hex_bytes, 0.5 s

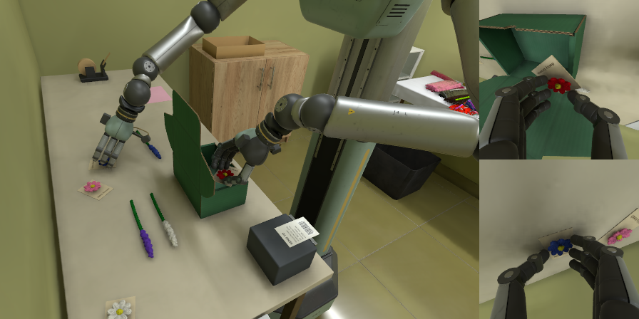R -371 578 749, -45 86 -26, 17 -21 -96, 31, tips 0 -25 145, 23 26 146, 0 23 146, -23 23 146. L 9 464 576, -56 82 7, 36 32 -88, 25, tips 0 23 144, 23 -26 147, 0 -20 145, -23 -20 145. Base. Camera 602, 6 59 81, 100 -10 0

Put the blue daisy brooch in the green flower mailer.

7FC7F4807800800800E0A8008008008007F37FE8008008008008008008022E99737448C1905EB5800800800800800800800800800800800800800800800
